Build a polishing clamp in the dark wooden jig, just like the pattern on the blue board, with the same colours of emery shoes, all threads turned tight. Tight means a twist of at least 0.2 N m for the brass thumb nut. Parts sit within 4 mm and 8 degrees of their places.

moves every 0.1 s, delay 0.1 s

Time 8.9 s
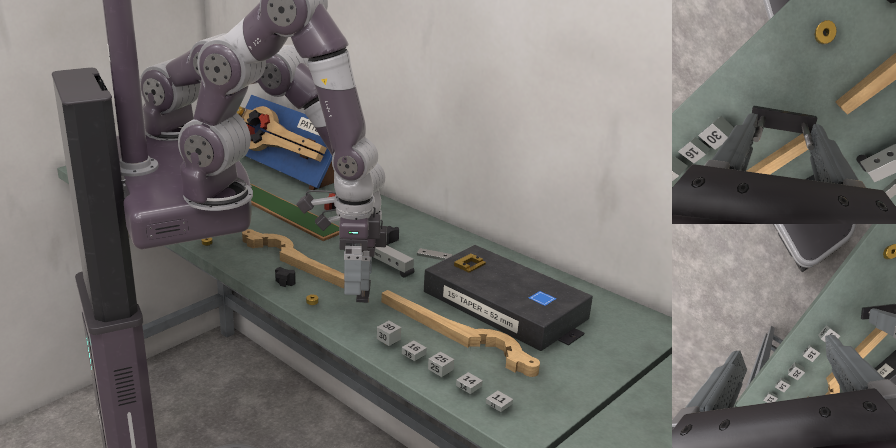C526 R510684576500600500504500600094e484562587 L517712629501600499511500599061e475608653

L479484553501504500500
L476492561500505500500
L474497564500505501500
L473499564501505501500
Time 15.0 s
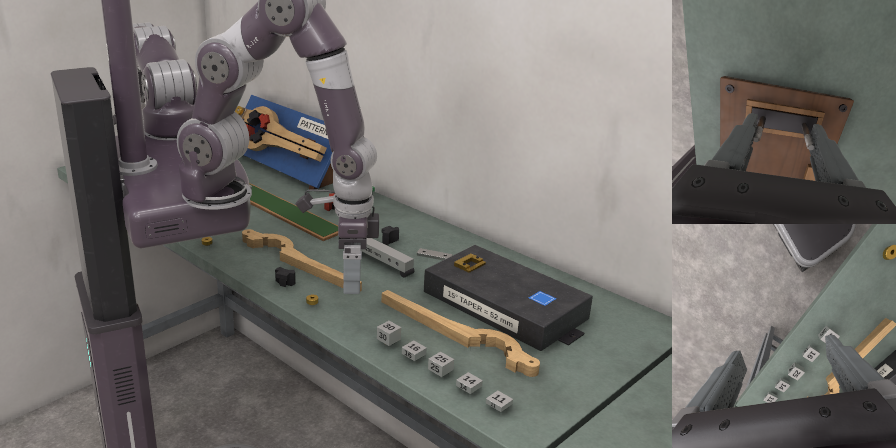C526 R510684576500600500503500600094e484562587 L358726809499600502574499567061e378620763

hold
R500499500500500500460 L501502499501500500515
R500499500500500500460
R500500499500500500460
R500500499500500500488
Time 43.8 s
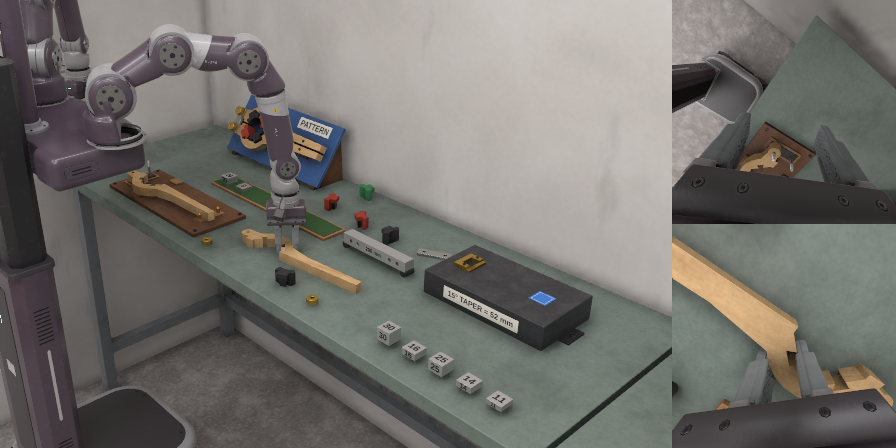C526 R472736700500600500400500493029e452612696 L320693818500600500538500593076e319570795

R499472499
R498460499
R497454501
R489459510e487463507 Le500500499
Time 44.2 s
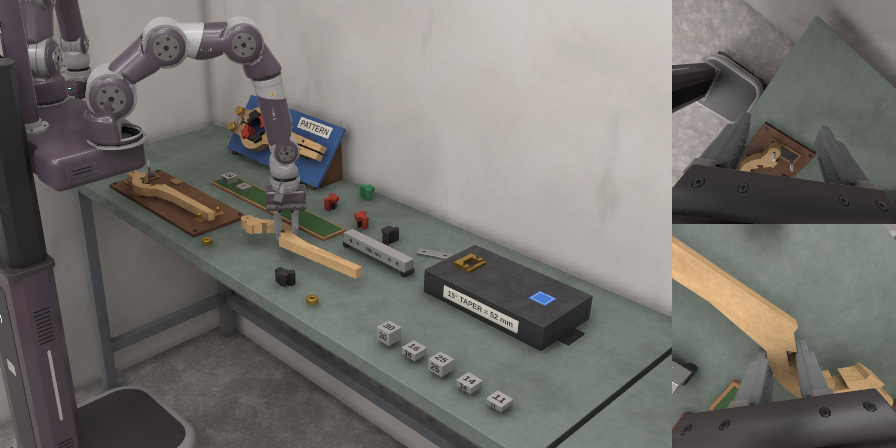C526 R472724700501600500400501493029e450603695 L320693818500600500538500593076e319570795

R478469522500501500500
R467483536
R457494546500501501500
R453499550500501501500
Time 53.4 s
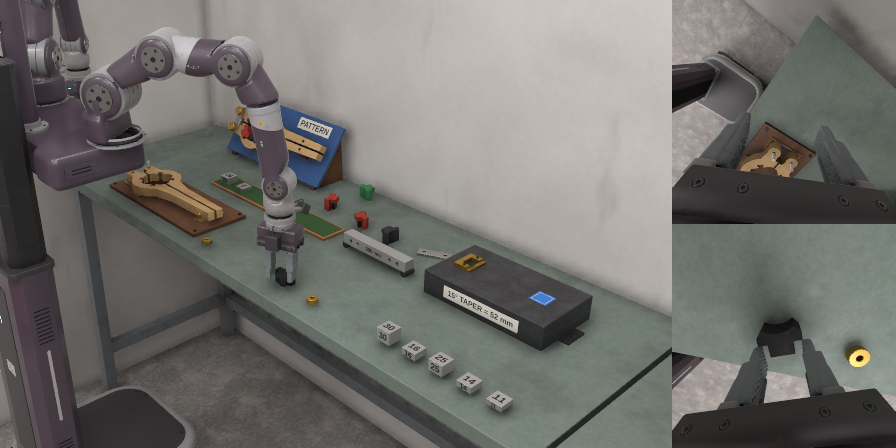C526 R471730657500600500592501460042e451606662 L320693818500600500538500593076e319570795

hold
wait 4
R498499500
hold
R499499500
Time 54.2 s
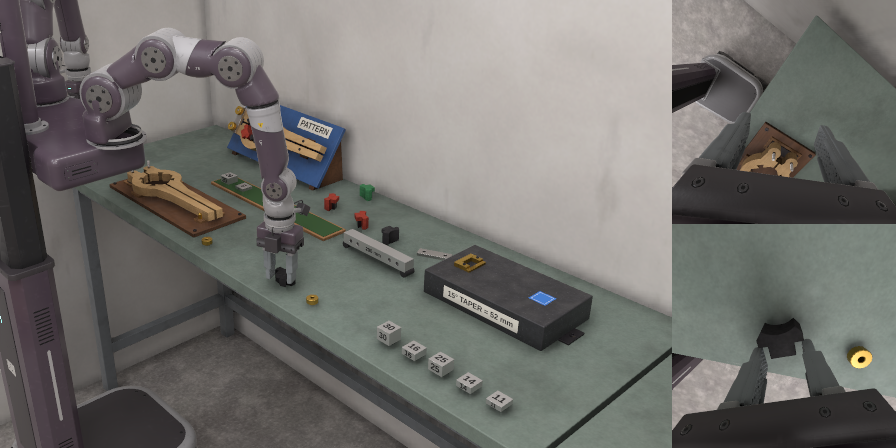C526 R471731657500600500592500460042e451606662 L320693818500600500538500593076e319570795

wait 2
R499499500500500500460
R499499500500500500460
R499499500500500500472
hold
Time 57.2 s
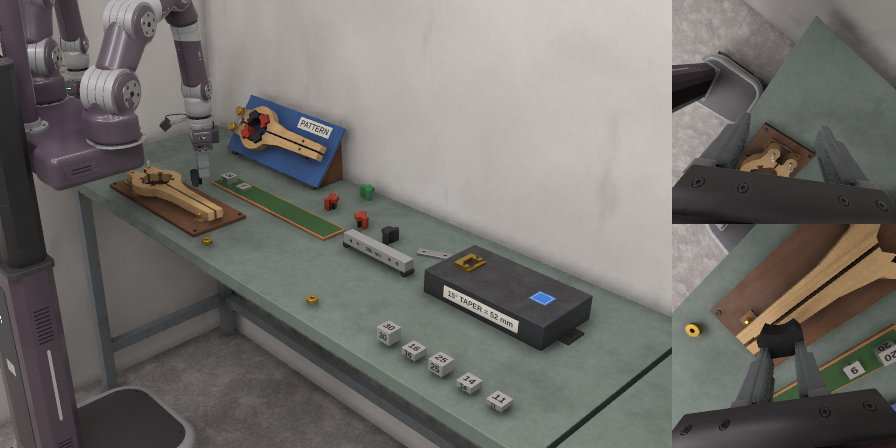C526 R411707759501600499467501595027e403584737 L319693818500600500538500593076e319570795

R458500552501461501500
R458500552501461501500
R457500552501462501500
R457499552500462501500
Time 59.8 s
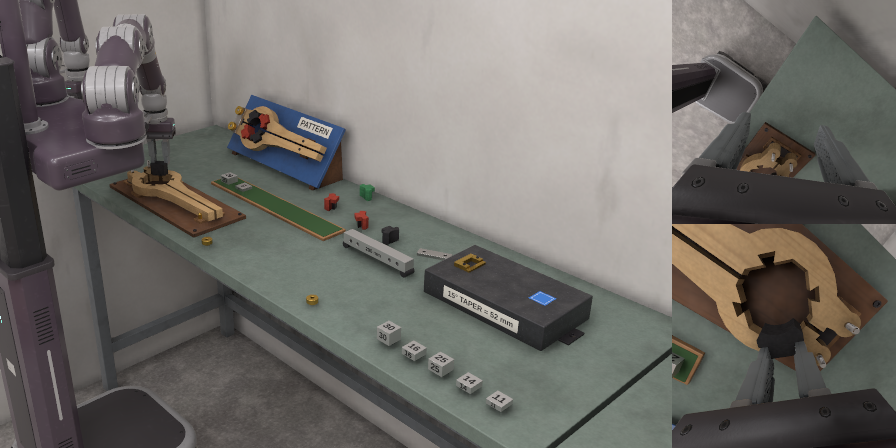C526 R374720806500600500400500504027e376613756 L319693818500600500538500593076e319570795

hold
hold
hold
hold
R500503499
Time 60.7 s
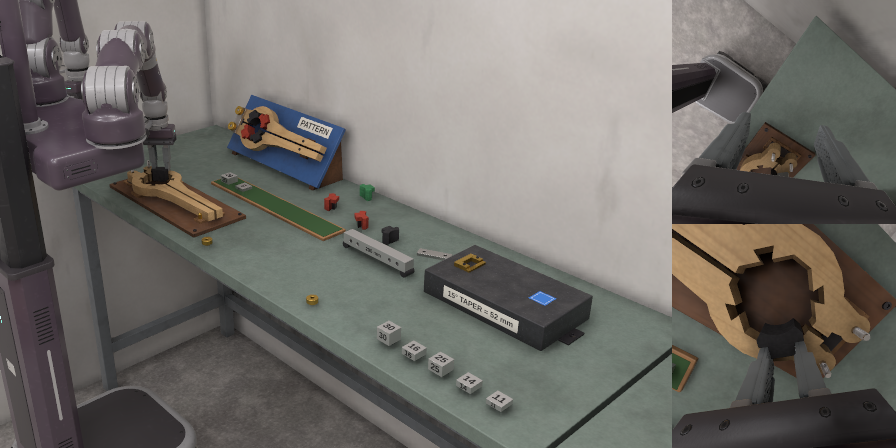C526 R374725806500600500400500504027e376618757 L319693818500600500538500593076e319570795

hold
hold
hold
R500501498500500500511
hold
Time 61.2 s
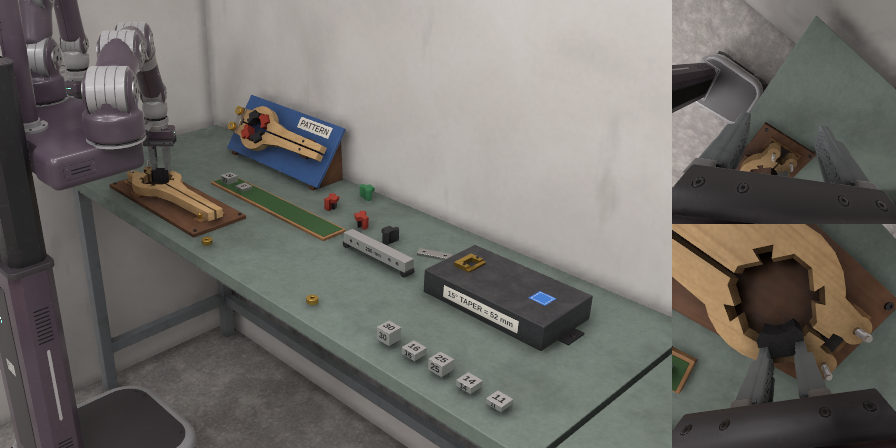C526 R374726806500600500400500504027e376618757 L319693818500600500538500593076e319570795

hold
R500499499
R500492499
R500481499
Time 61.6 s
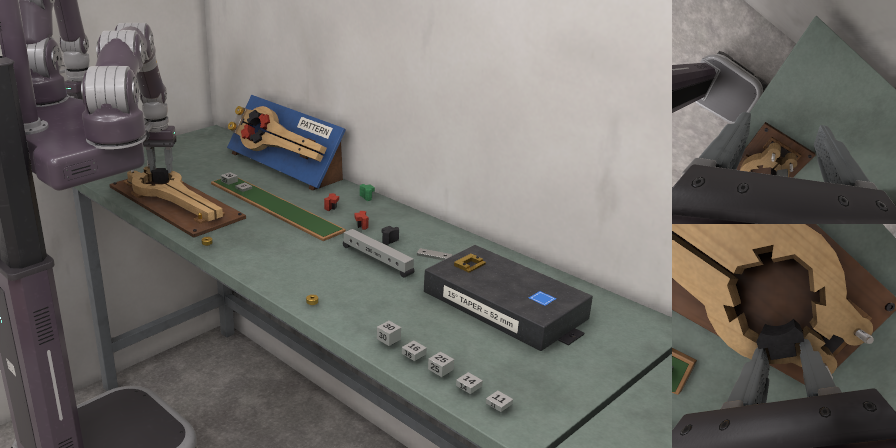C526 R374726806500600500400500504038e376619757 L319693818500600500538500593076e319570795

R500472498
R500471498
R500479498
R500490498499500500500
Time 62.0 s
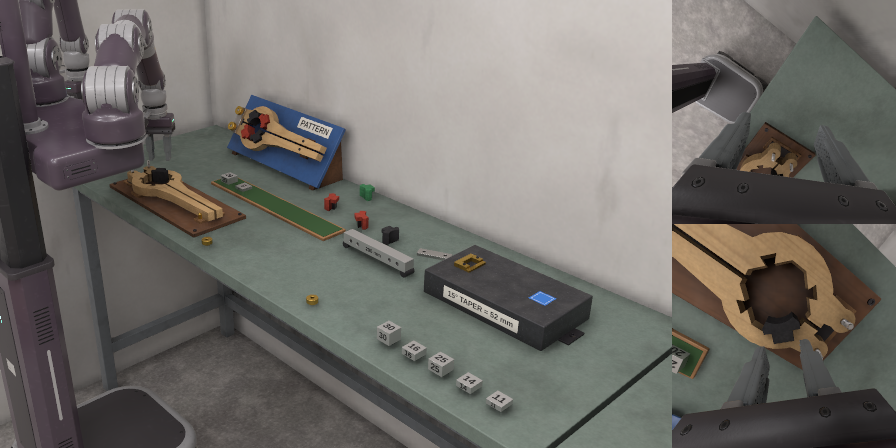C526 R374715806500600501400500504038e376610756 L319693818500600500538500593076e319570795

R500497499
hold
hold
B501498499
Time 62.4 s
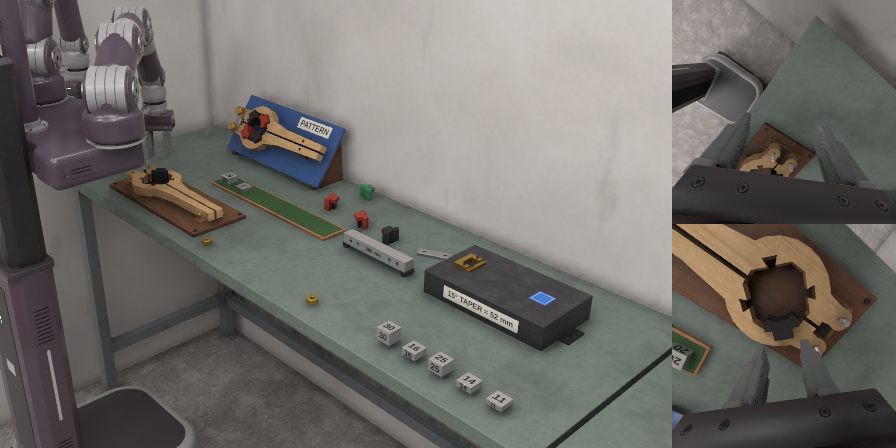C526 R374714806500600500400500504038e376609755 L319693818500600500538500593076e319570795

B503492495
B506484489
B510476483
R503499497 B514468477
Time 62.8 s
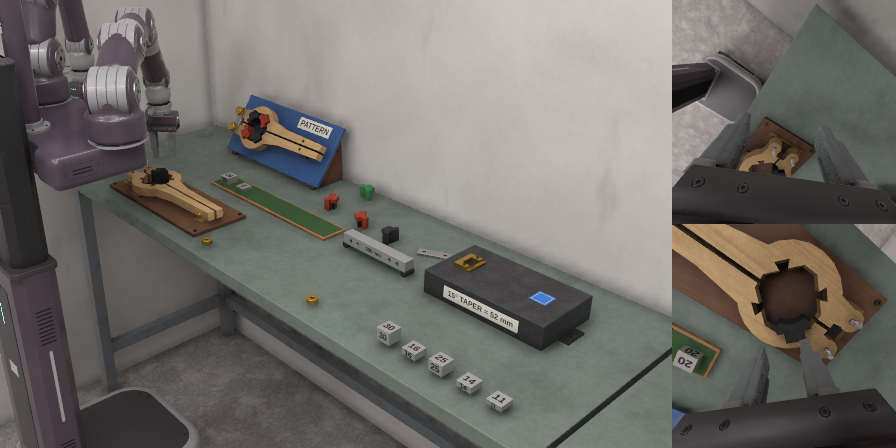C526 R379714803501600500400501506038e380609753 L325693817500600500540500592076e323570794

B516460472
B518453468
B521447464
B523442460
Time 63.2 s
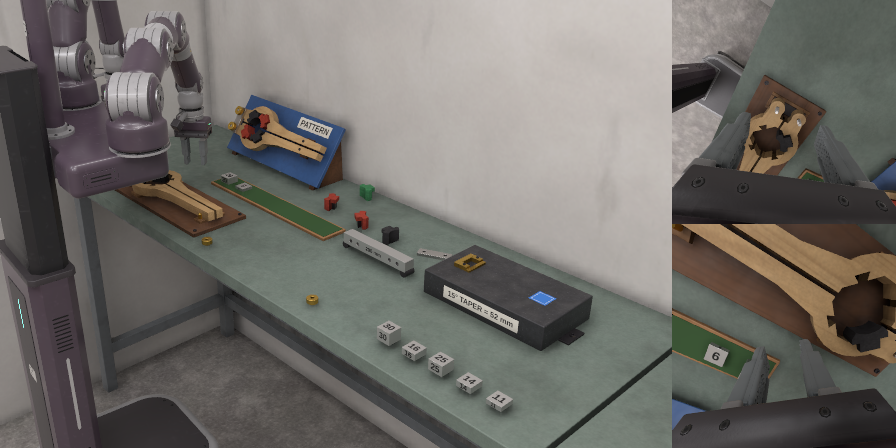C526 R406714791500600500401500515038e400608742 L353693808500600500548500588076e346570786

B524438457
B524436456
B525434455
B525433454
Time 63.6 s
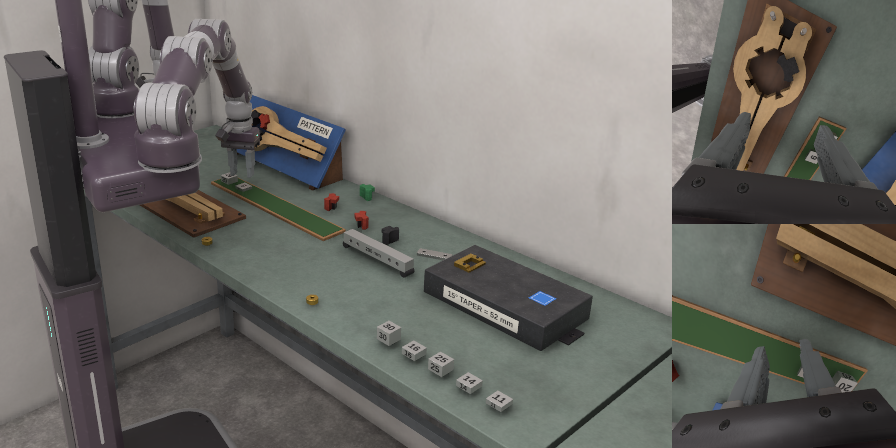C526 R442714768500600500404500528038e429609721 L392693792500600500558500581076e381570772

B525434454
B524436455
B524439458
B522443461
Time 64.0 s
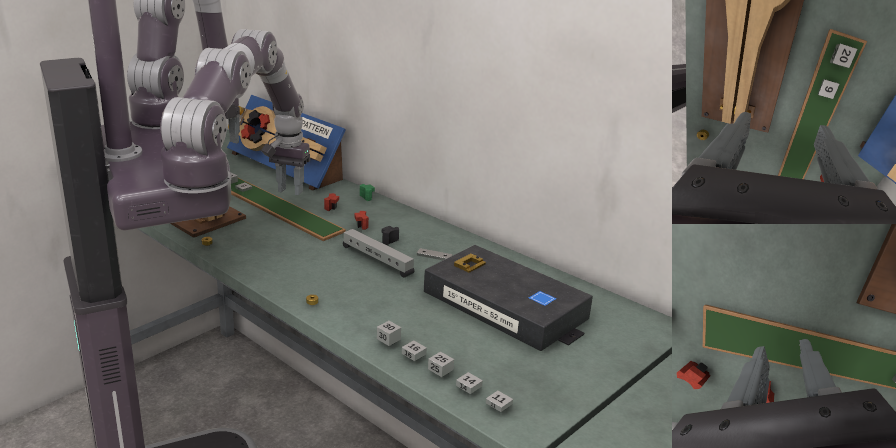C526 R479714735500600500409500542038e462609688 L433693767500600500570500572076e424570746

B520448464
B518453468
B516460473
B513468478
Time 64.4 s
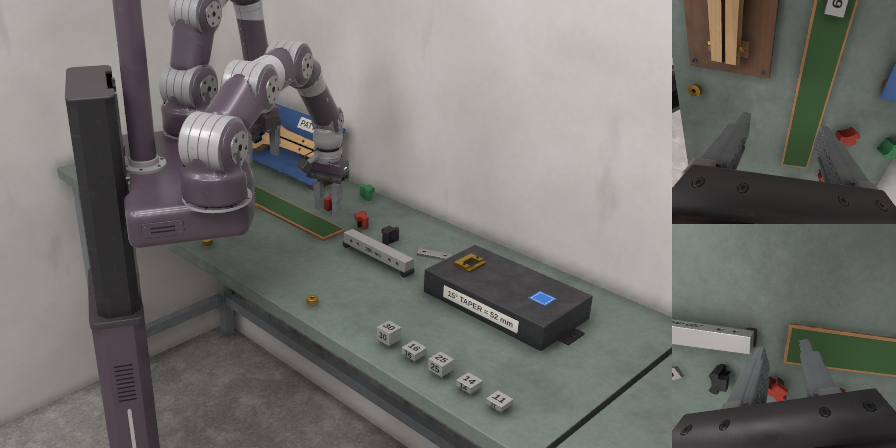C526 R499714714500600500413500549038e476609670 L456693749500600500576500565076e442570731

B510476483
B507484489
B503493495
hold
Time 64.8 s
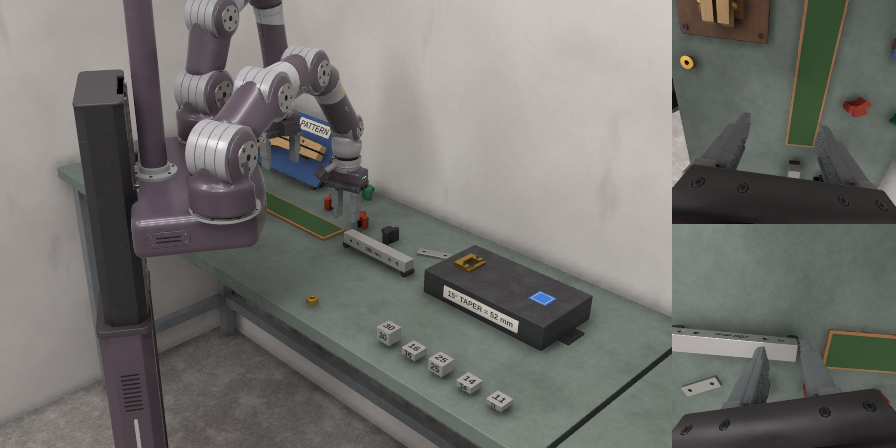C526 R508714702500600500415500553038e485609657 L467693739499600501579500562076e455570720

hold
R498495487500508500500 L509502497500500500460 B500500500
R498490471500518500500 L523505491500500500500
R497484454500527500500 L536509485
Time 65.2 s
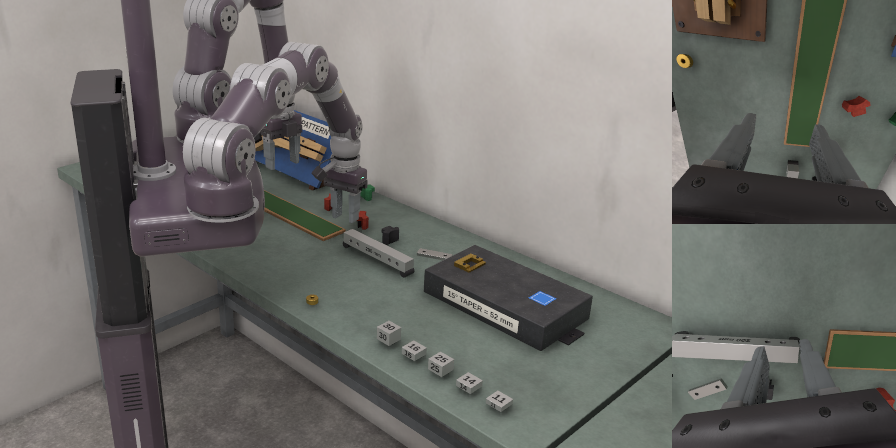C526 R507713699500600500420500560038e485607656 L469694739500600500579500562049e456570720

R495480443500534500500 L545511484
R493478437500539500500 L550514484
R492477435499542500500 L553515483
R491477434499543500500 L555516482
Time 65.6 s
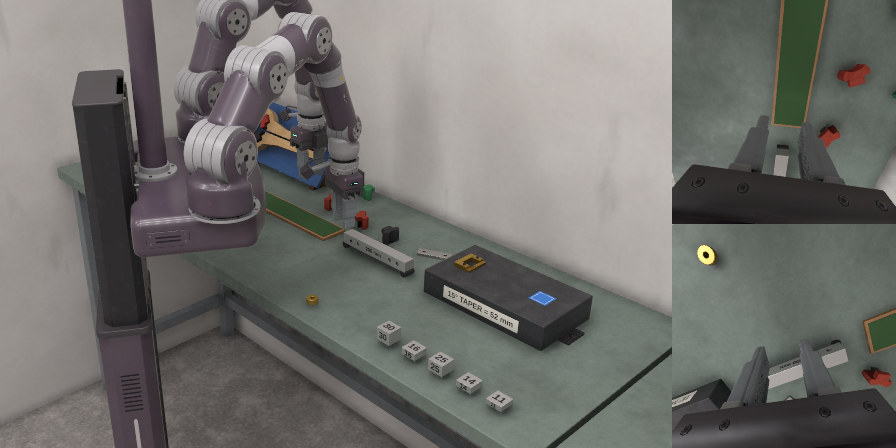C526 R506705676500600501459499591038e486590646 L489699733499600500579501562036e469576717

R492478434499542500500 L557516482
R493479437499540501500 L557515482
R493480442499537501500 L556515482
R494484454499529500500 L555516482
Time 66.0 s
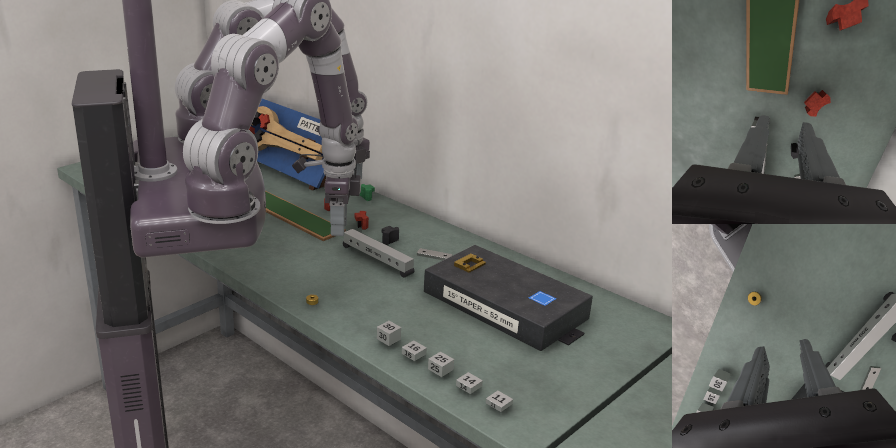C526 R503696649500600501518499598038e486575630 L513706726499600500579501562036e484586711

R495489468499520500500 L551517484
R497494483499511500500 L537522488
L523527493
L510527497
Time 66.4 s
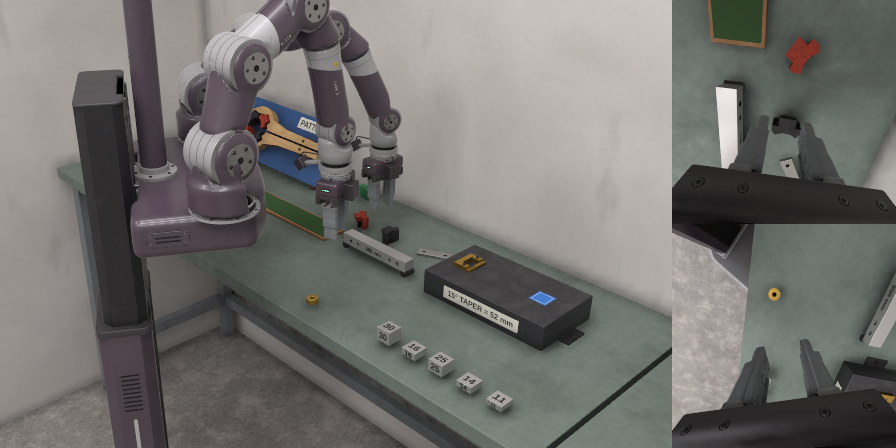C526 R502692638501600501543499590038e485569621 L532715719499600500579501562036e496598706

L503523499
L500513499
hold
L500499499
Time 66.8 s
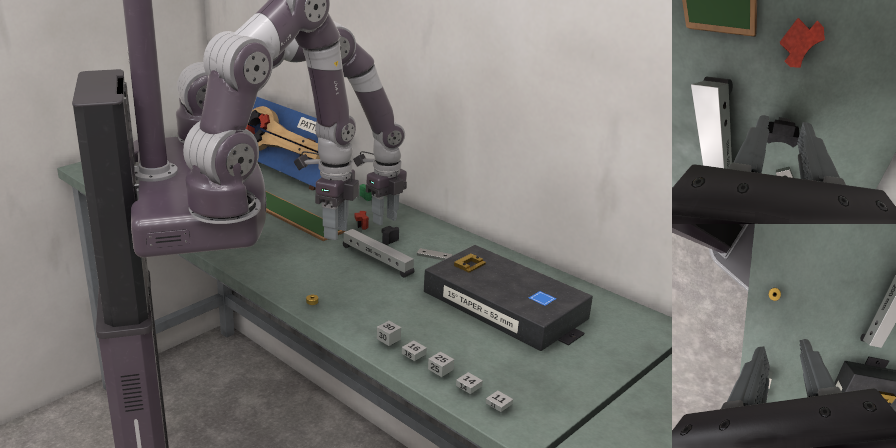C526 R502692638500600500543500590038e485569621 L534723719500600500579500562036e499607706

hold
L500500499
L500505499500499500500
L500511499
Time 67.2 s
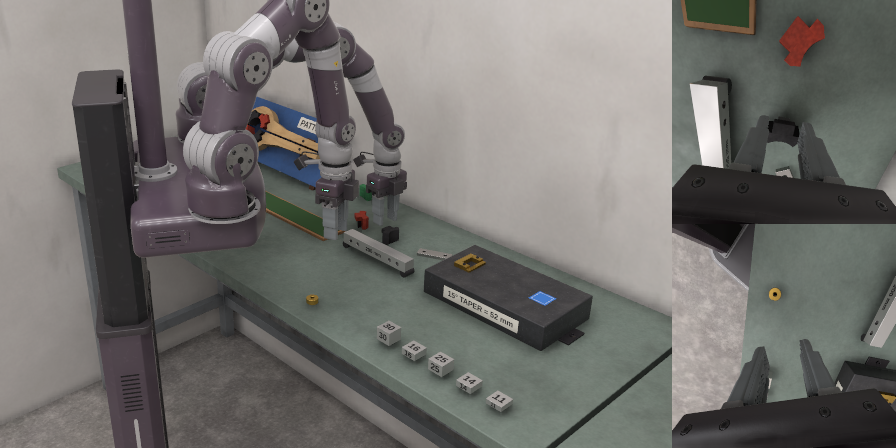C526 R502692638500600500542500591038e485569621 L534724719500600500578500562036e499608706

L499514499
L499513499
L499507499
L499501499
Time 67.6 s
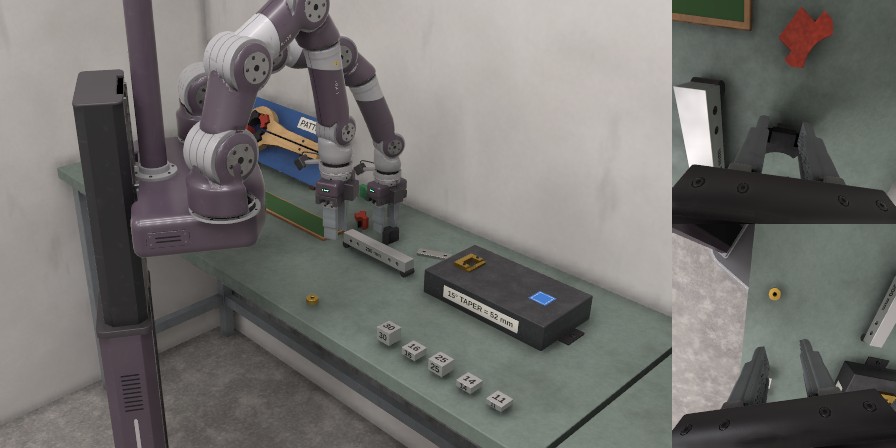C526 R502692638500600500542500591038e485569621 L534729719500600499578500562036e500613706

hold
hold
hold
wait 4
L499499499500500500464
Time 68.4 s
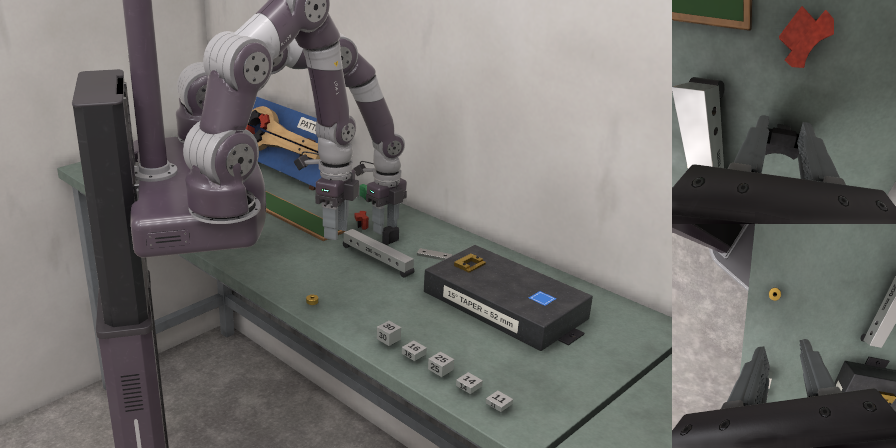C526 R502692638500600500542500591038e485569621 L534729719500600500578500562036e500613706

hold
hold
hold
L500492499
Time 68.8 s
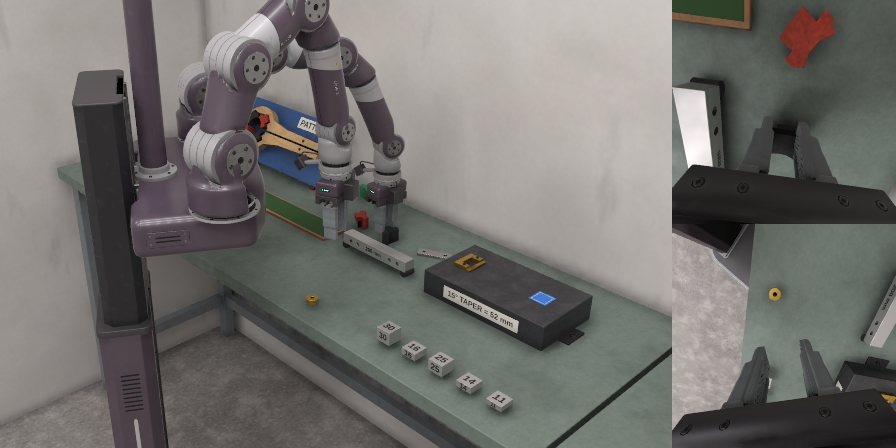C526 R502692638500600500542500591038e485569621 L534729719500600499578501562027e500613706

L500480499
L499468499
L499458499
L492458502500497500500
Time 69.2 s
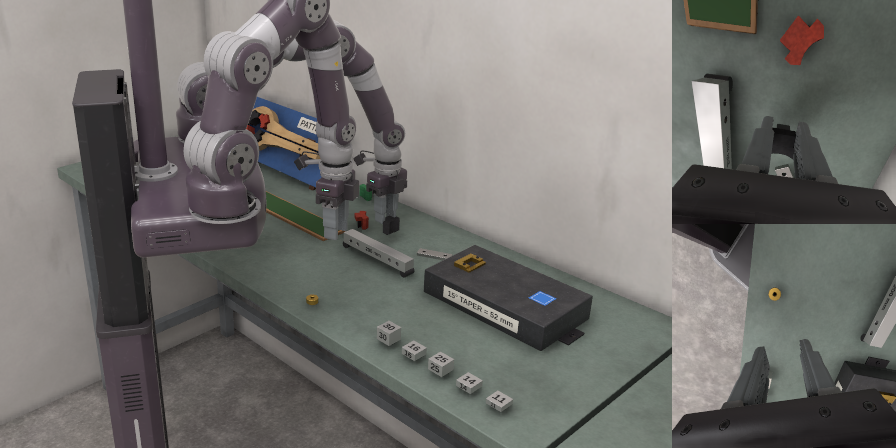C526 R502692638500600500542500591038e485569621 L534720719500600500578500562027e499606706

L479465506500492500500
L463476512500485501500
L449488518500478501500
L440497521500474501500
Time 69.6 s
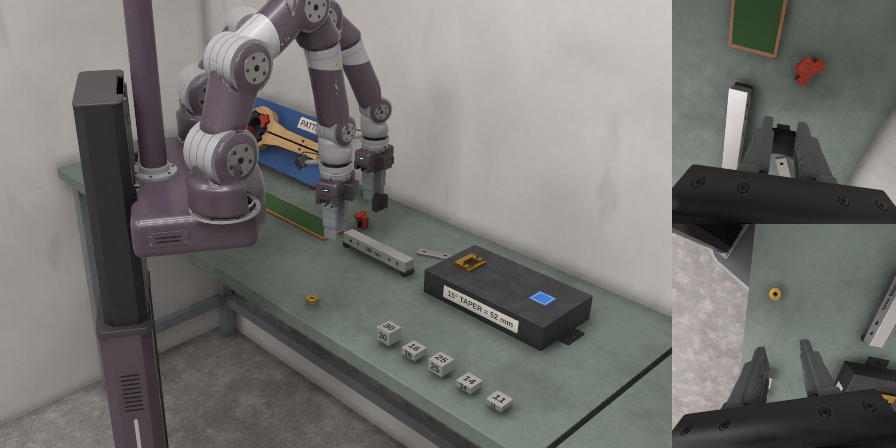C526 R502692638500600500542500591038e485569621 L524707723501600500567500574027e492592707

L437500522500473501500
L437499522500474501500
L437499521500474501500
L437499521500473501500
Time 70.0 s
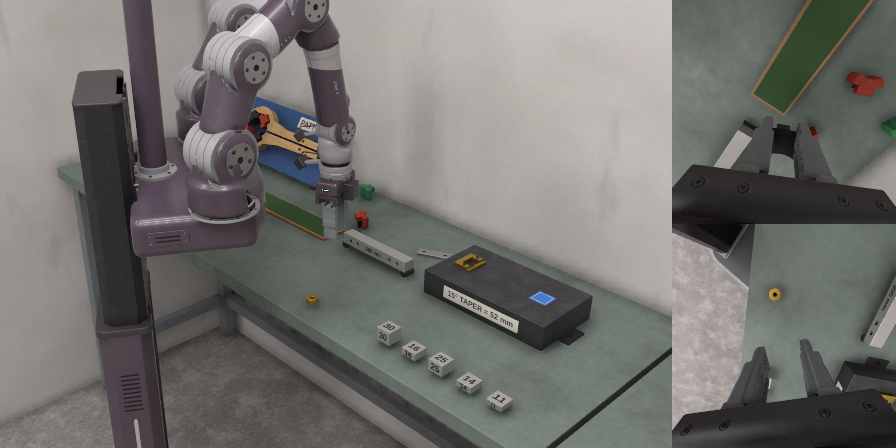C526 R502692638500600500542500591038e485569621 L498707733501600499535500594027e479585716

L437499521501473501500
L437499521501473501500
L437500521500473501500
L437500521500473501500
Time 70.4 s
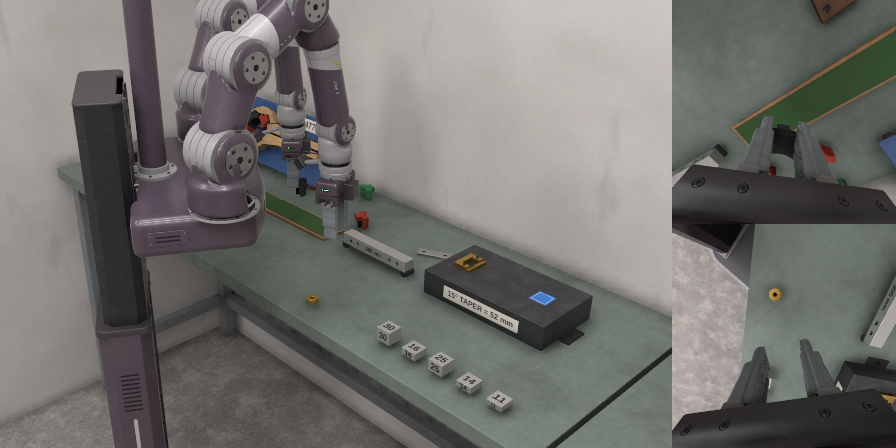C526 R502692638500600500542500591038e485569621 L472707742501600500496500600027e464583727

L437499521500473501500
L437499521500473501500
L437500521500473501500
L437500521500473502500
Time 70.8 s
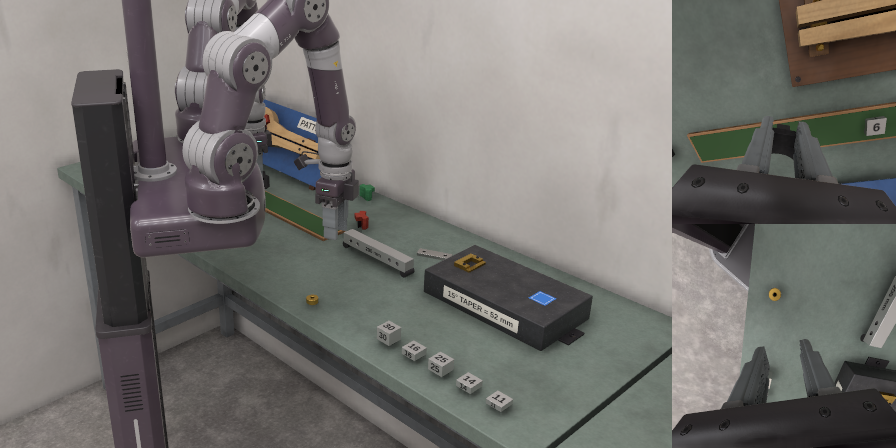C526 R502692638500600500542500591038e485569621 L445707752501600499458501591027e444582735

L437500522501473502500
L437500521501474501500
L437499522500474501500
L437499522500473501500
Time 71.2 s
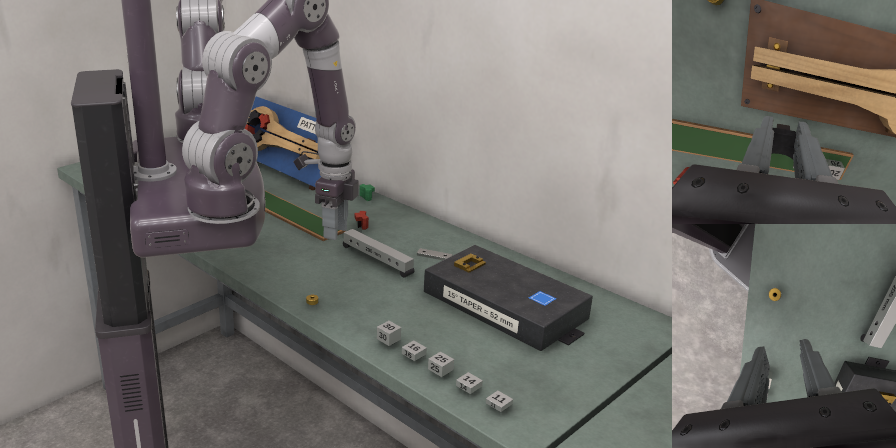C526 R502692638500600500542500591038e485569621 L419708761501600500427501569027e424584739

L437500522500473501500
L437500522500473501500
L437500522500473502500
L441501521500474502500
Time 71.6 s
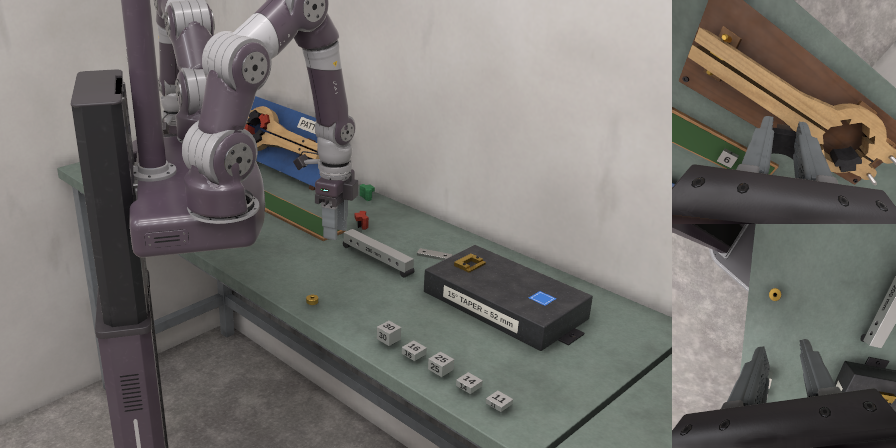C526 R502692638500600500542500591038e485569621 L393708771501600499406501535027e407589740

L447505518500477501500
L460511513501483501500
L477517507501490501500
L490516503
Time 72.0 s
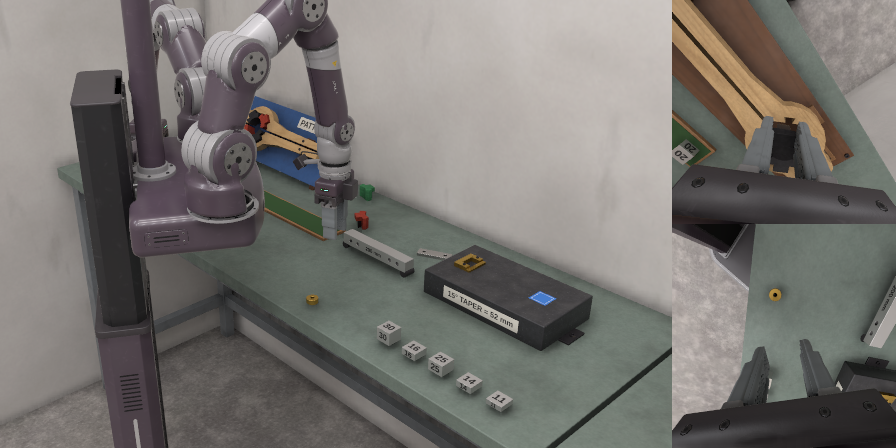C526 R501692638501600500542500591038e485569621 L373711778501600499400501507027e395597741

hold
hold
L501499499
hold
